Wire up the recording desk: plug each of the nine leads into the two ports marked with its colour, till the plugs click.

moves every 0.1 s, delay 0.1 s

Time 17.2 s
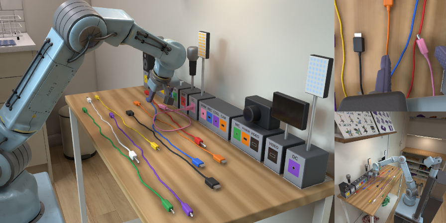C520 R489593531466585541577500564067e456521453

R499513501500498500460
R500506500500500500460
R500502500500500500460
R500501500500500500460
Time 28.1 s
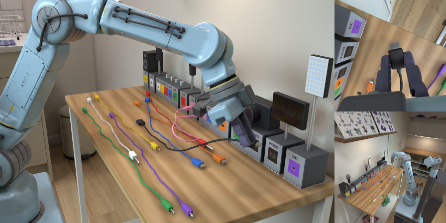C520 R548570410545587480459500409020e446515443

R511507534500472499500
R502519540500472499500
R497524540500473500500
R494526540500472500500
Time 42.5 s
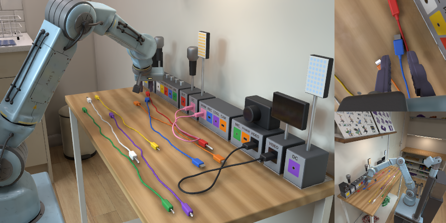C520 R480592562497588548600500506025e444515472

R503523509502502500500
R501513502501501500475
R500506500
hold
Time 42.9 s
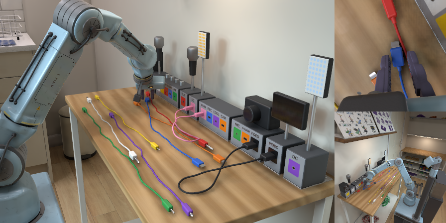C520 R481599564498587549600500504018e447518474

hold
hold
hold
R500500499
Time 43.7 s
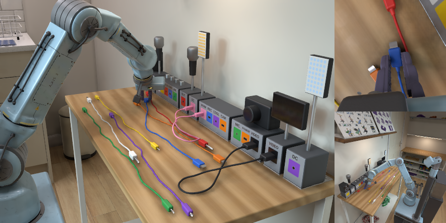C520 R481597560498587550600500504016e445516471

R500478494500507500500
R500475494500514500500
R502481494500520500500
R504489494500521500500
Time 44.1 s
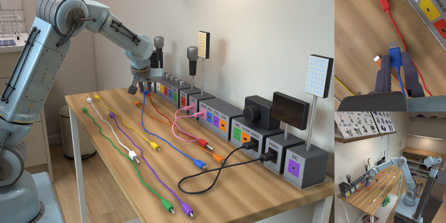C520 R481588557507587549599500485016e436511469

R503495496500514500500
hold
hold
hold
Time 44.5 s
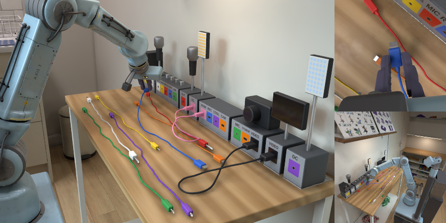C520 R482587556513587548596500473016e432509470

hold
hold
hold
R500501501
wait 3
R507499499500510500500
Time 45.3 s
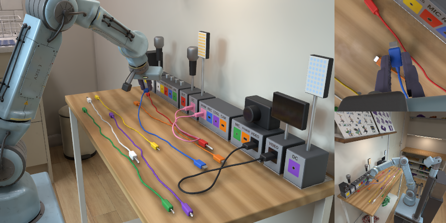C520 R482587557513587548596500473016e432509470

R513499497500520500500
R514499497500524500500
R513500496500525500500
R511500495500524500500
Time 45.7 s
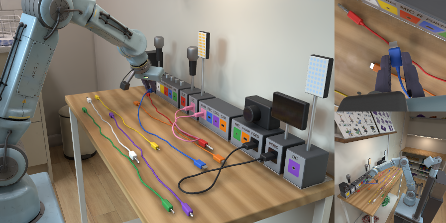C520 R488587555528587541582500443016e427508475

R510500494500524499500
R508502493500524500500
R507503493500524500500
R508504494500521500500
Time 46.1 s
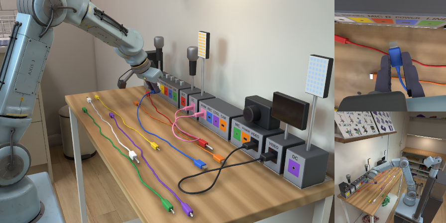C520 R491587553541587529557500418016e422508480

R510506497500518500500
R512507500500511500500
R511507503
R506504503
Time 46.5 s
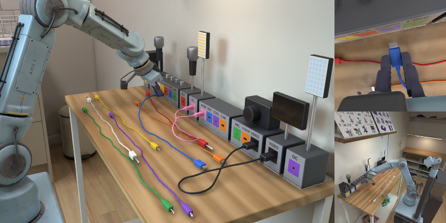C520 R496590552545587521543500409016e423511486

hold
hold
hold
R503500501
R505499503500501500500
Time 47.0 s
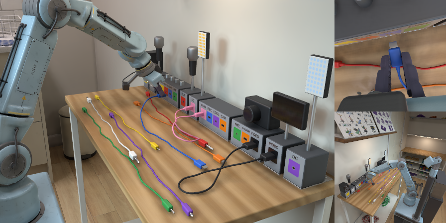C520 R496590553545587521543500410016e424511486

R507500504
R508500505
R510501505
R511501505
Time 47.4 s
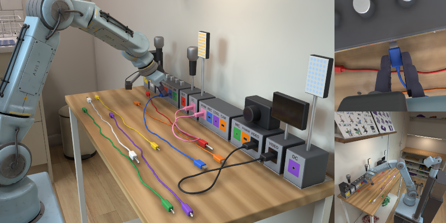C520 R500590555545587521542500409016e426512488

R514503506
R517504507
hold
hold
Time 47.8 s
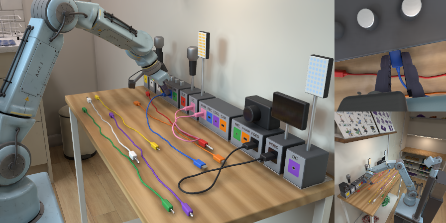C520 R502591556543588520541500409017e429514490

R504501501
R499500499
R497499498
hold
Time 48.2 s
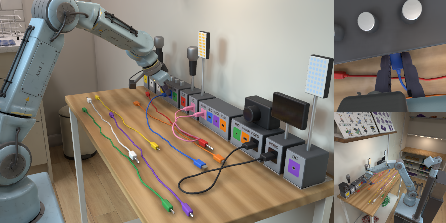C520 R502591556545587521542500409016e427513489

hold
R498499498500500500510
R498499498500500500505
hold
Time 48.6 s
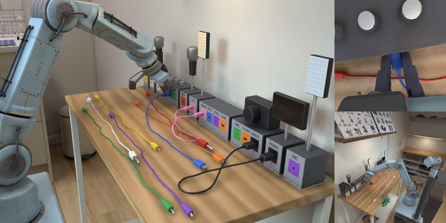C520 R501590556545586522542500409023e427513489

hold
hold
hold
R498496499
R495489498
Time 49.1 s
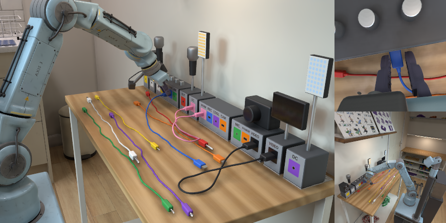C520 R501590556545587522542500409022e427513488

R497487489499504500503
R503491474500510500503
R508496457500516500500
R512496444500520500500
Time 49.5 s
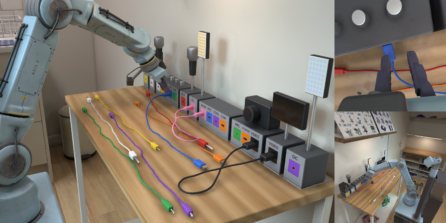C520 R502586548547586517533500406025e423510484

R513498437500523500500
R513500436500523500500
R513500435500523500500
R513500434499524500500
